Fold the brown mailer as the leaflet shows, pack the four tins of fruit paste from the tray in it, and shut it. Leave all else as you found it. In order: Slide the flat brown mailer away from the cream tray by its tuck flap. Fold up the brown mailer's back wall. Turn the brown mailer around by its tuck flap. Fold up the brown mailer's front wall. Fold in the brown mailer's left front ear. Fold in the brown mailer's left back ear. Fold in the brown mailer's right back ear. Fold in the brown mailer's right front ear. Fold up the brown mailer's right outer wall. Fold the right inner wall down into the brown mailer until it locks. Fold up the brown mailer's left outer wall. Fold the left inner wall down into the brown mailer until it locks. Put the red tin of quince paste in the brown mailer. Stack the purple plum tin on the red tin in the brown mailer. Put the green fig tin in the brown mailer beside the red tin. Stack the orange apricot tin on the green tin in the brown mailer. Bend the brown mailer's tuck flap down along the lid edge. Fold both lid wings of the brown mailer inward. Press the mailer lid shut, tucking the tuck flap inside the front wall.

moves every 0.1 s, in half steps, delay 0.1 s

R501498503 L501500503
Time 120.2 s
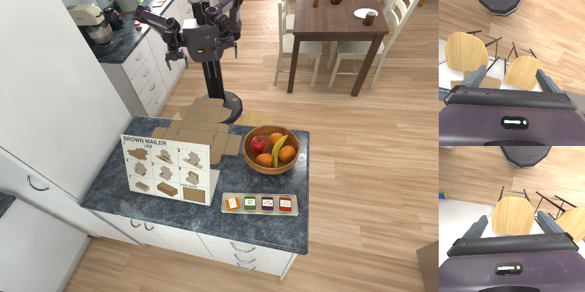C552 R404720592500600500600500501110e355649651 L487701574500600500600500501110e508643648

B503501499
B509505495
B518509489
B527514483
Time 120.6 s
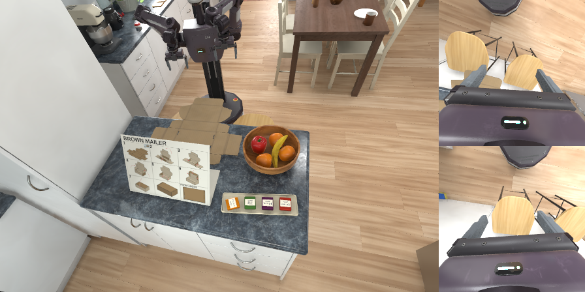C552 R404720590500600500600500499110e357649648 L487701570500600500600500499110e509643643

B536517479
B542520476
B546522474
B548524472
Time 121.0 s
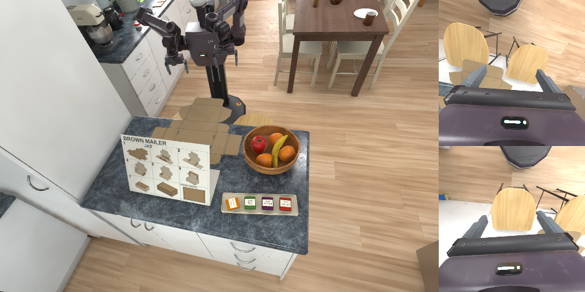C552 R406720574500600500600500492110e362649637 L486702549500600500600500492110e514643620

B550524471
B549523471
B547522472
B542520475
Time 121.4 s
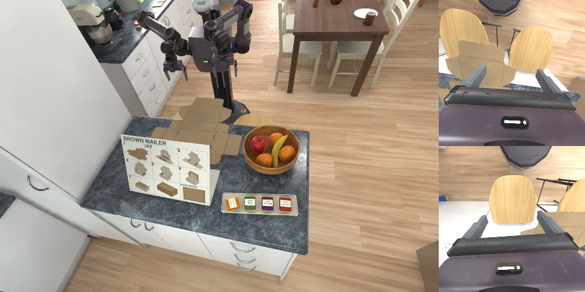C552 R406720556500600500599500483110e367649623 L484702524500600500599500483110e518643593

R499498504 B537518478
B530515483
B522511487
B512506493
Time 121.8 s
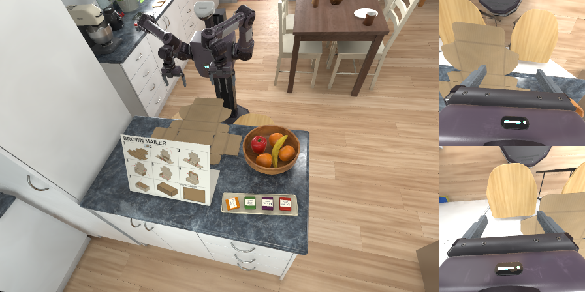C552 R405720545500600500598500478110e370649614 L481702508500600501598500478110e519643576

hold
hold
hold
hold
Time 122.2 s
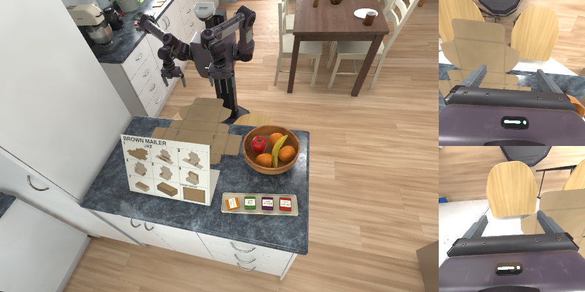C552 R404720545500600500597500478110e370649614 L481701509500600500597500478110e519643575

hold
hold
hold
hold
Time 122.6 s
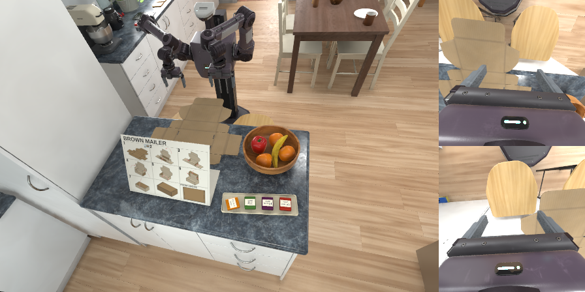C552 R404720544500600500597500478110e370649613 L481701508500600500597500478110e518643575

hold
hold
R502498501 L502498501
R502490501e502492497 L502492501e495494497
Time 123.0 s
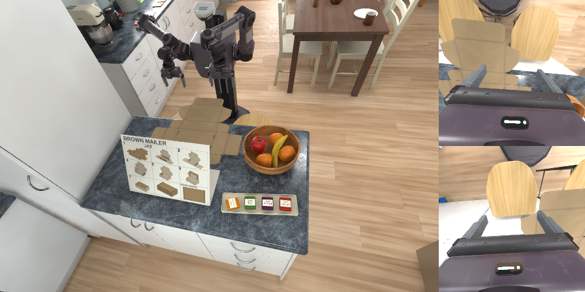C552 R404720544500600500597500478110e370649613 L481701508500600500597500478110e518643575

R501478503e501480496 L501480503e498482496
R501466503e501466496 L502466504e498468496
R501458503e503460495 L502456504e492460497
R502448501e507456497 L502448501e482458502
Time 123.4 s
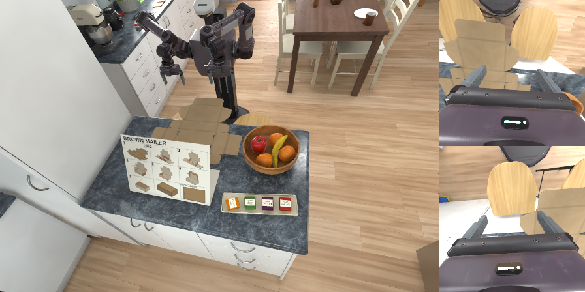C552 R404713544500600500597500478110e370643614 L481694508500600500597500478110e518636575

R502450501e507456497 L502450501e483460501
R501456503e503458495 L501456503e491462496
R501460503e501460496 L501460503e496462495
R502458501e501460496 L501458503e496462495
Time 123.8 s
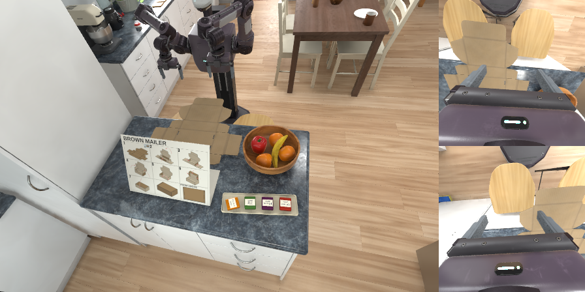C552 R404703544500600500597500478110e371633614 L480684508500600500597500478110e516627575

R503458502e502460494 L502458501e495460497
R502458504e501460496 L503458502e496460495
R501458503e501458496 L502460504e496460495
R502460501e501458496 L501460503e498460496
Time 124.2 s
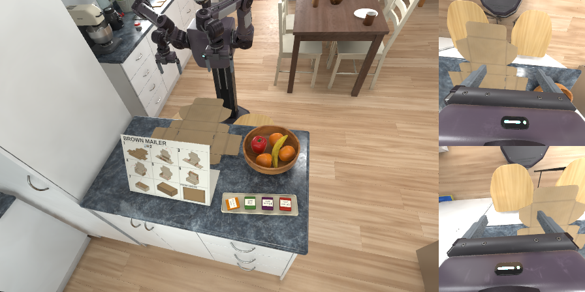C552 R404694545500600500597500478110e371624614 L481675508500600500597500478110e516618575

R502460501e502458494 L502460501e498460496
R501456503e503458495 L502456501e495460497
R501456503e502458497 L501458503e495460497
R502460504e501460496 L502460504e496462495
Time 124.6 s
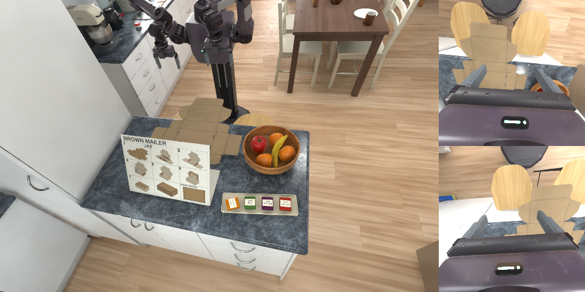C552 R404685544500600500597500478110e371615614 L480666508500600500597500478110e517608576

R502466504e499462494 L502464504e503464492
R502476501e496468492 L502476501e511468488
R502488501 L502490501e507484490
hold
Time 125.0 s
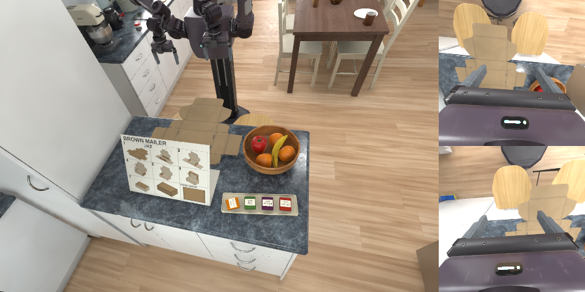C552 R404680545500600500597500478110e370608613 L481660508500600500597500478110e519602574

hold
hold
hold
hold
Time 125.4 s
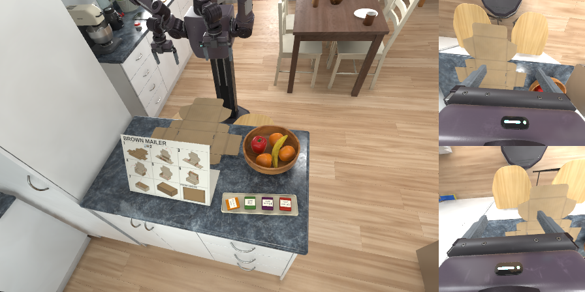C552 R404680544500600500597500478110e370609613 L481661508500600500597500478110e519602574

hold
R504504501501496498500
R507510500502490497500
R511514498502486494500
R516520498502480494500
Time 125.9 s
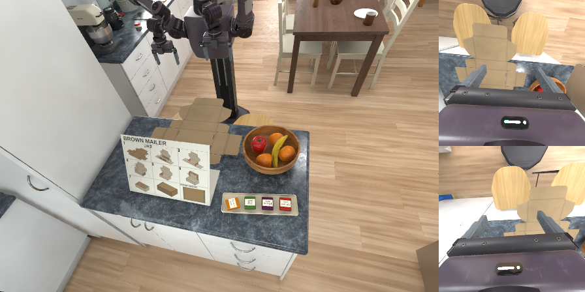C552 R405681544502600501598498482110e369610612 L481661508500600500597500478110e519602574

R520526499501474491500e485518476
R526530498502470487500e480524472
R528536497503468485500e481528471
R533540498502462482500e479530470
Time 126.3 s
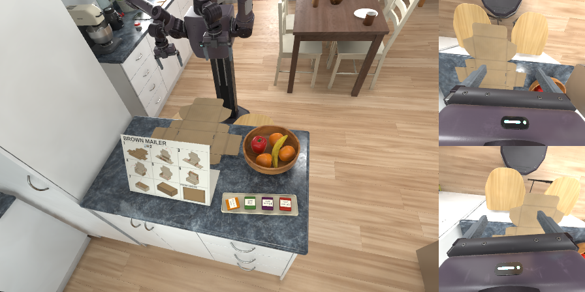C552 R410687543510599504599490503110e365614607 L481661508500600500597500478110e519602575

R539542499500458478500e475534469
R542544502498456477500e472540470
R545546504496454473500e472546470
R550544507494452470500e469552470
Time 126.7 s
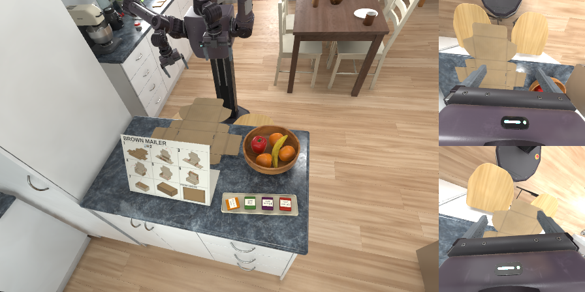C552 R418697543523597510591475534110e360623601 L481661508500600500597500478110e519602575

R554542509492452466500e468556472
R555542510488452463500e469560475
R557540512485452461500e471562478
R559534513481454456500e471568483
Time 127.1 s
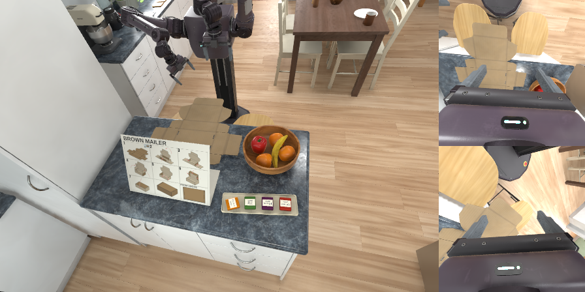C552 R430707545543589516562458566110e353635596 L481661508500600500597500478110e519602575

R559528513478456454500e469572489
R557522516473460453500e469574496
R555518515469466453500e469576503
R550512512464470452500e473576508
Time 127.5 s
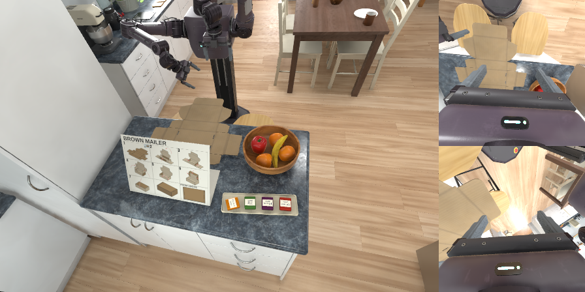C552 R442713547566573519522457588110e346651595 L481660508500600500597500478110e519602575

R544508510462474453500e474576514
R536502507459480454500e478572522
R531500504456486454500e480568527
R525496502452492456500e481566533
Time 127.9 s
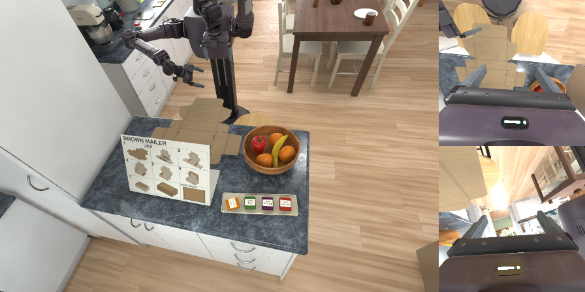C552 R451715549585550515493483598110e341667599 L481660508500600500597500478110e519602575

R516494498452500461500e484562542
R507496497451504465500e487556549
R497496493449508469500
R491496492449514476500e492540548
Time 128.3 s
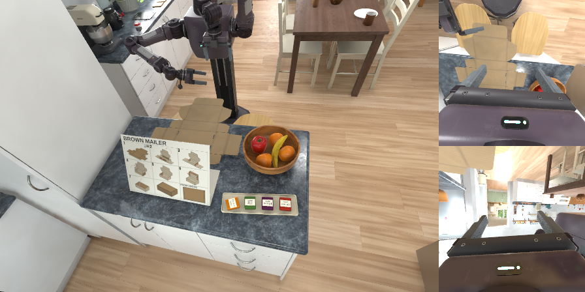C552 R453714548597523499495527596110e338679610 L480660508500600500597500478110e519602575

R485500490450518481500e493540553
R478502493452520485500e495532554
R474504492453524491500e495516552
R468506493455526496500e497508548
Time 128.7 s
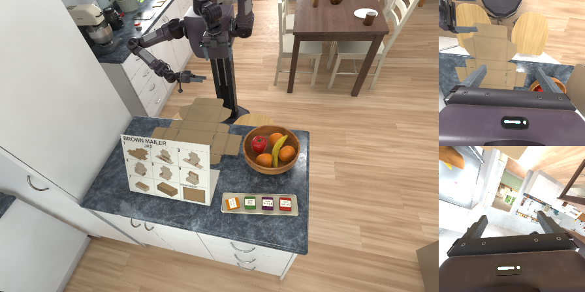C552 R449714546598509480511556582110e336685622 L480660508500600500597500478110e519602574

R466506494457526500500e500510548
R464508496459526504500e499504545
R464510500461524508500e500498540
R463510502463524512500e499492538
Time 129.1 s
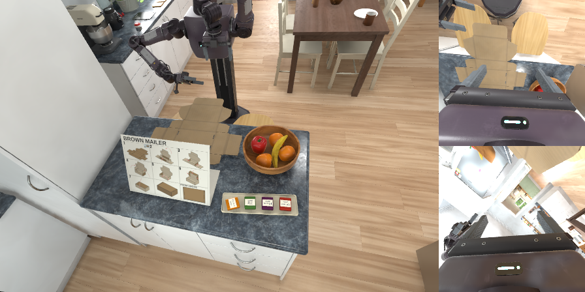C552 R441716544592500460525579556110e336685632 L480660508500600500597500478110e519602574

R465510503467524514500e500490533
R465510503470524516500e500486529
R466510504475522517500e502488526
R470510506476518518500
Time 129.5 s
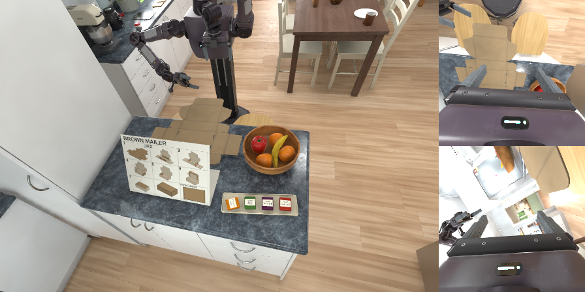C552 R431719544582498443522593528110e336682639 L480660508500600500597500478110e518602574

R473510508479516517500
R476508508480516516500
R478506507482514517500
R480504508485512516500
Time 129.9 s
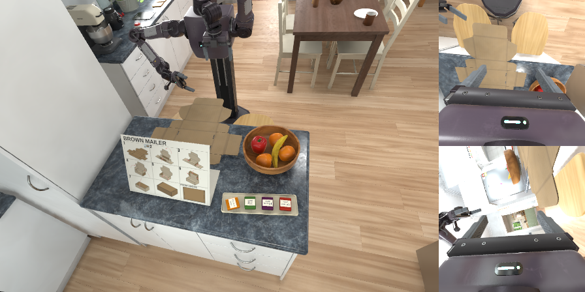C552 R426721546576498435513598513110e335678643 L480660508500600500597500478110e518602574

R483504508488510514500
R487504506489508512500
R491502506492506509500
R494502506494504508500
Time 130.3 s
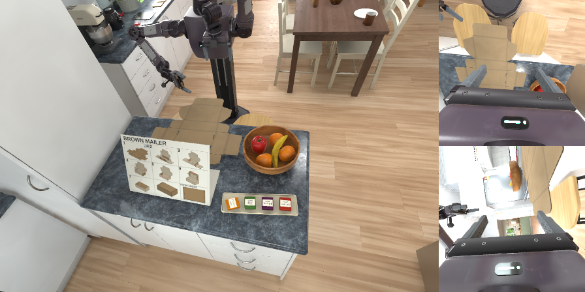C552 R422722547571499430504600503110e336675644 L480660508500600500597500478110e518602574

R495502504496502507500
R499500502498502503500
hold
hold
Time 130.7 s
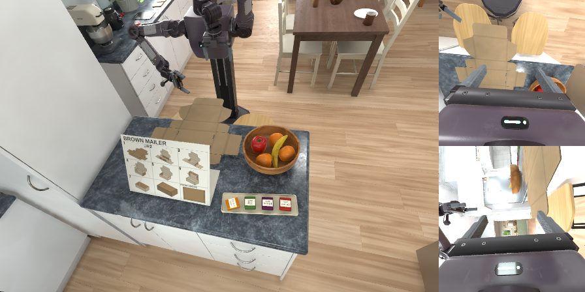C552 R421722547570500428500600500110e336674645 L480660508500600500597500478110e518602574

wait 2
R505498503
hold
R505498503
hold
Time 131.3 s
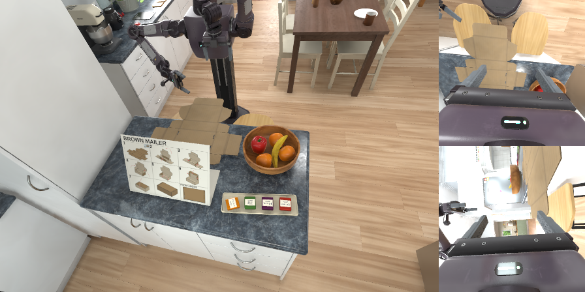C552 R421722547570500428500600500110e336674645 L480660508500600500597500478110e518602574

hold
hold
R503520499500500500460 L489510495501512503460
R507546497500500500460 L473524490501526506460e500508486
R508574491500500500460 L456540480502540511460e502514472
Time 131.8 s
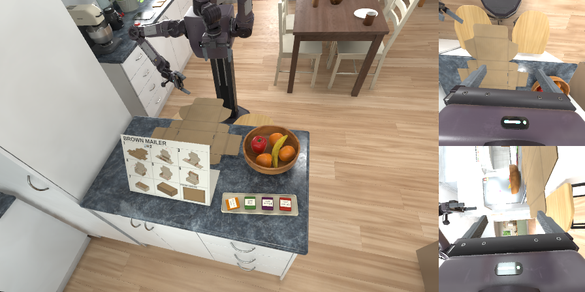C552 R422727547570500428500600500110e336679643 L477663506498600501595502468110e519603573

R511590488 L443550474503550514500e503526452
R511584491 L438554471501554517460
R510564492499500502460 L436554470498554521460
R515534488499500502460 L437554472498552525462e509548436
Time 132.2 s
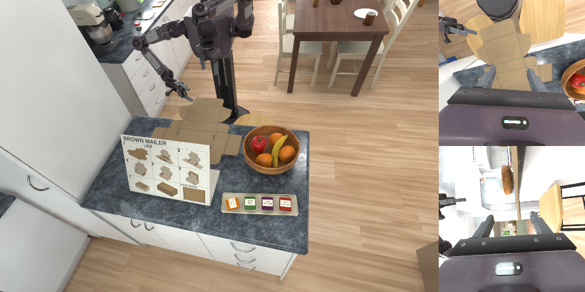C552 R423745544570499428500600500066e338693638 L463675500488599505574512434054e519609562

R524510482502500501464 L438552474496550528500e511556433
R533500469502500501500 L440554467493548532500e512556438
R542498458 L442556461492546533500
R544498455 L446560455489542538500
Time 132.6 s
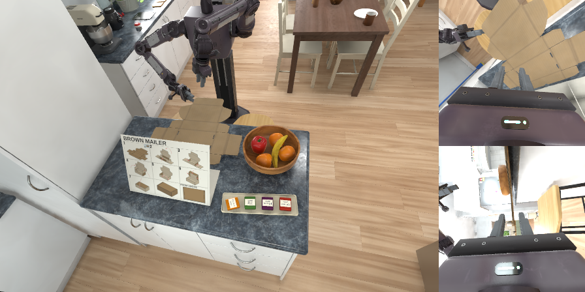C552 R431746537570500429500600500030e340700634 L448689491466594510537523410031e522621549

R541498460500500500470 L452562449487536542500
R529498474 L467566442484528542500
R516500487 L482570437481522540500
R508498496 L498574434480514534500
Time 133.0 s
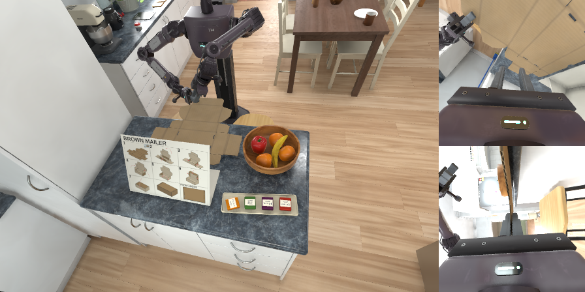C552 R436747531570500428500600500002e343706629 L441704478442581508511518402031e528637539

L513574434480506530500
L528576437482500524500
L539576442482496519500
R499498504 L549576448484492513500
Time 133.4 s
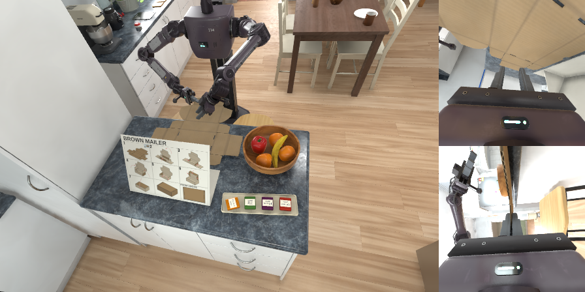C552 R437746531570500428500600500002e343706629 L446719465430572500508508401031e535652534

R496498509 L551574455487492508500e521548494
R485498526 L544562467489492505500
R472498546 L533544479492494504500
R462498561 L518522491
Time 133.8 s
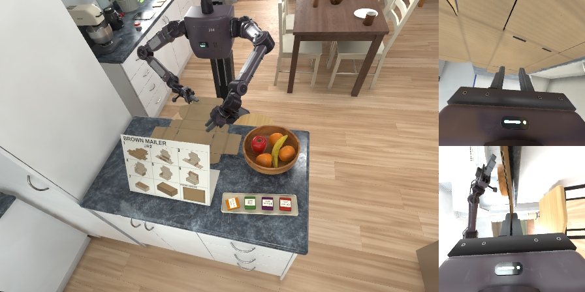C552 R433746536570500429500600500002e341702633 L455733457427568491513501401031e540661534

R457500568500500500528
R459500562 L499498502
R466500552
R482498531
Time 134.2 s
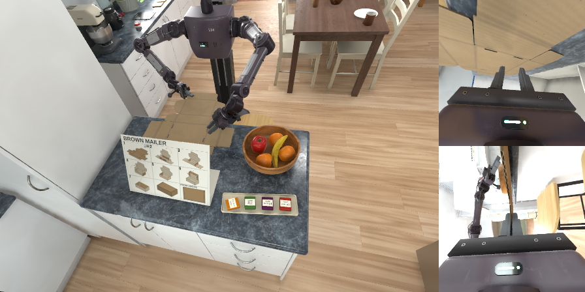C552 R424746549570500428500600500002e338692640 L456734457427568490514500401031e539662534

R494498513
R499500504
R496500507
R480500523
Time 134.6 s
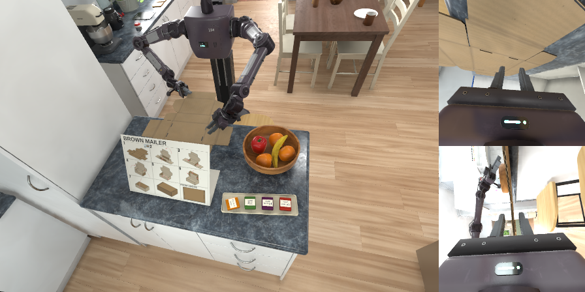C552 R423746551570500429500600500030e338691641 L456734457427568490514500401031e539662534

R460498543500498500500
R441498559
R432500566498496499500
R440506558502494489500
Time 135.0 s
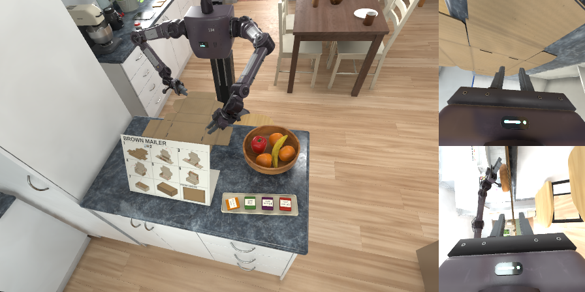C552 R410746562571500430500600500030e336680645 L456734457427568490514500401031e539662534

R455512542507496476470
R476522522512498460500
R491530506517498446500
R498532499518496440500
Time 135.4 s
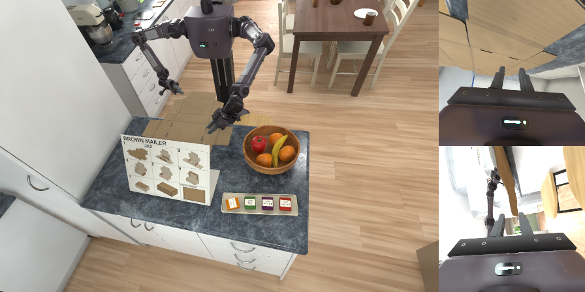C552 R403752568571483431533594512010e338689645 L456734457427568490514500401031e539662534

R501532498518498440500
R501532498520498441500
R502530497520498441500
R512522482518498447500
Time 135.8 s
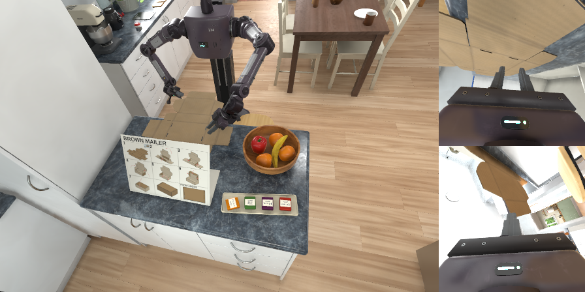C552 R403758567562466429566572523000e348710647 L456734457427568490514500401031e539662534

R527514463514498457500
R544502441510498466500
R558496423509500475500
R562492417509500479500
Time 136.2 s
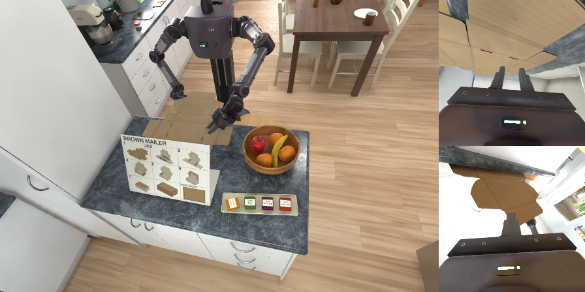C552 R412760555552457426582549530000e357723644 L456734457427568490514500401031e539662534

R564492418509498479500
R563492419507498478500
R563492419507500478500 L502498504
R563492419509500479500 L502504504
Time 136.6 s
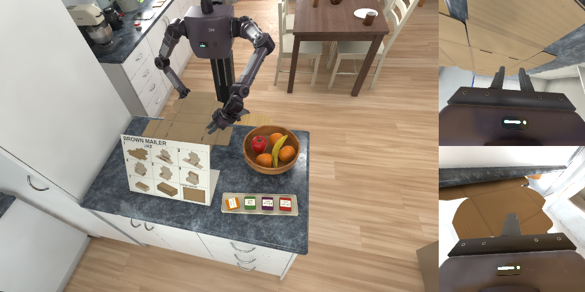C552 R426758537545453424589532533000e367733635 L456734457427568490514500401031e539662534

R563492419508498481500 L501508503
R561492418507498478500 L499512502
R561492418507500478500 L499514502
R563492419509500479500 L501514503
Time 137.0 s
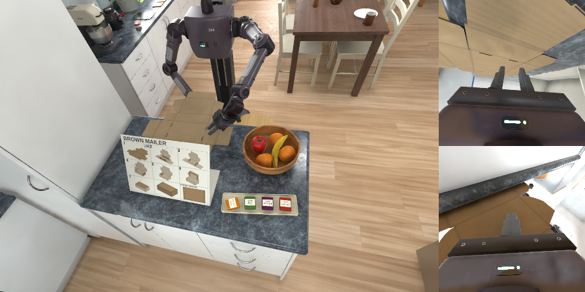C552 R440757518538450422592516535000e382740624 L456737457427568490514500401031e539663533

R561492423509498479500 L502510504
R550492435507498483500 L501506503
R538494451506500487500
R519498474
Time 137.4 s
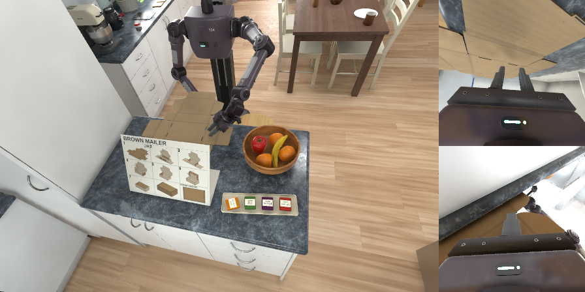C552 R452756503532450420593501536000e397743615 L456739457427568490514500401031e539664533

R504498493501500498500
L499498504
hold
hold
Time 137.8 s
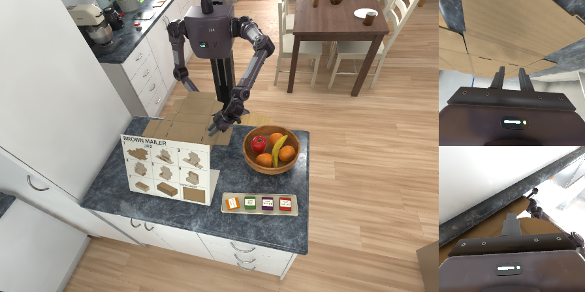C552 R453756502532450419593500536000e399743614 L456739457427568490514500401031e539664533

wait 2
L498498503
R495498504 L497496505
L498496506
hold
